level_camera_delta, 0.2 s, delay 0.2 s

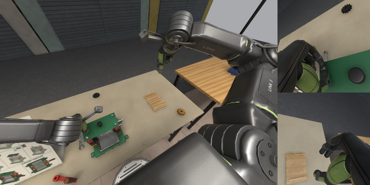R 110 266 423, -1 100 1, 12 0 99, 38, tips 15 21 124, 23 74 125, 6 73 125, -10 40 66, -21 39 59. L -272 468 190, 0 100 0, 71 0 -70, 1, tips 18 -34 106, 19 -57 108, 6 -44 63, -10 -42 56, -22 -41 51. Base. Head -28 47. Camera 1422, 0 73 68, 100 0 0

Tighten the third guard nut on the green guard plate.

R499500500500500500499t500500500i500500500m500501500r500500500l500500500 L500500502500599499499t501492496i502509495m500500500r500500500l501501501 B500500500
